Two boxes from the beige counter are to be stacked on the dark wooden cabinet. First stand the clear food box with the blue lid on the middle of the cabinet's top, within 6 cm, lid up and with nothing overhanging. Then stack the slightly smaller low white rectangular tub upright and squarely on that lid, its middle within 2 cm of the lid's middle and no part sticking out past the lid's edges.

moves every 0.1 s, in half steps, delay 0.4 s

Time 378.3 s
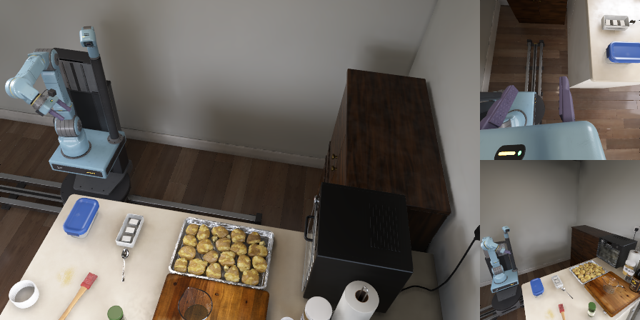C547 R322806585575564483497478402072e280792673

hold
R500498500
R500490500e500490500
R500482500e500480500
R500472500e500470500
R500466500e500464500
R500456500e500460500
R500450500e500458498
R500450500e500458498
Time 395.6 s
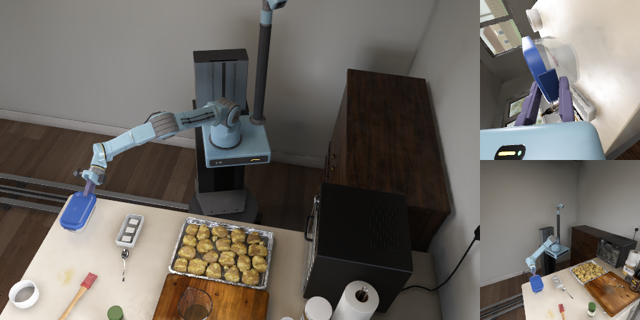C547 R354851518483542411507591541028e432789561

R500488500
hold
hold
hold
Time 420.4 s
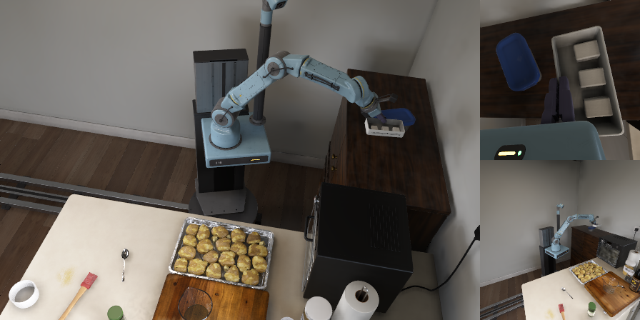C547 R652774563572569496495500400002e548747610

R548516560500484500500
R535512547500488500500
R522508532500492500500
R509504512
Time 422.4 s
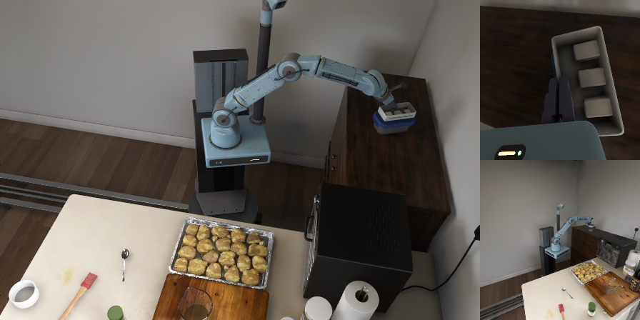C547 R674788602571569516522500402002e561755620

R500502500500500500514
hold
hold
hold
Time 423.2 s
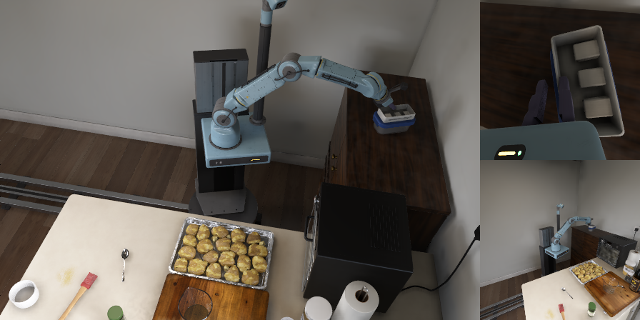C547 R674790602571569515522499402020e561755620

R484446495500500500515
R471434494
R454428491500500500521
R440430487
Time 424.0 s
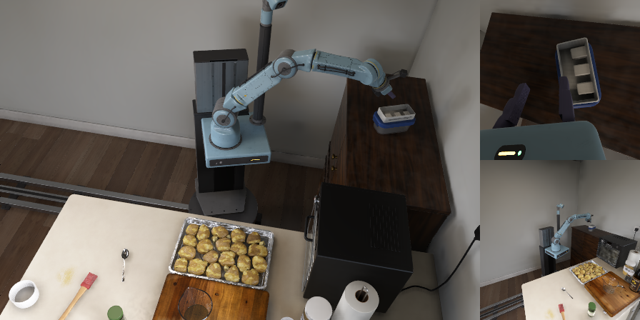C547 R666771600571569515522499402057e556751620

R479490496
hold
hold
hold
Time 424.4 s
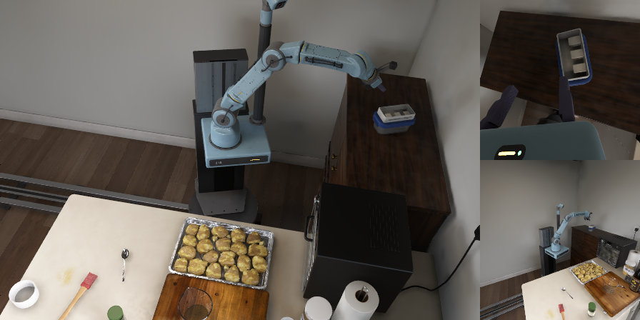C547 R653762597571568515522499402072e544742620

hold
R500500500
hold
hold
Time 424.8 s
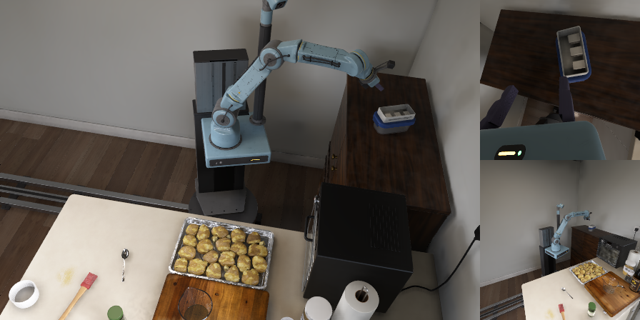C547 R651761597571569515522499402072e541741621

hold
hold
hold
hold
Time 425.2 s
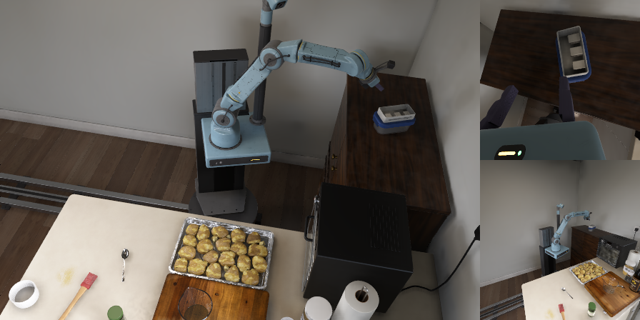C547 R651761597571569515522499402072e541741621

hold
hold
hold
hold
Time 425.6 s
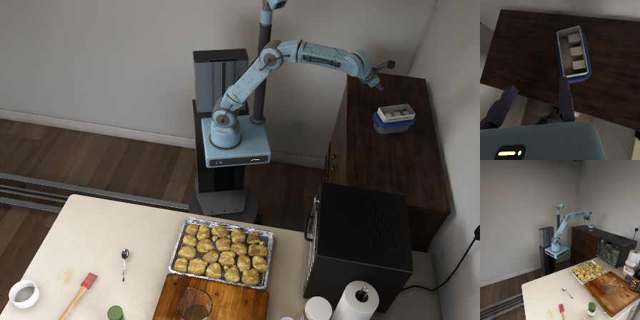C547 R651761597571569515522499402072e541741620

done
